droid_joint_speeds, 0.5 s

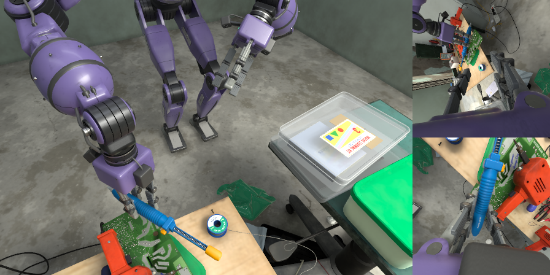R joints 73 66 -42 71 69 -72 -14, 689 -396 126, 11 -2 -99, 52 -85 8, 27. L joints 54 26 -20 125 42 -79 112, 542 -80 282, 35 -67 -66, -71 27 -65, 54. Torso joints 249. Camera 1030 -385 677, -62 30 -73, 44 90 0

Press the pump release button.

[0.19, -0.39, -0.04, -0.81, 0.03, 0.02, -0.27, 1.00, 0.00, 0.00, 0.00, 0.00, 0.00, 0.00, 0.00, 0.58, 0.000]
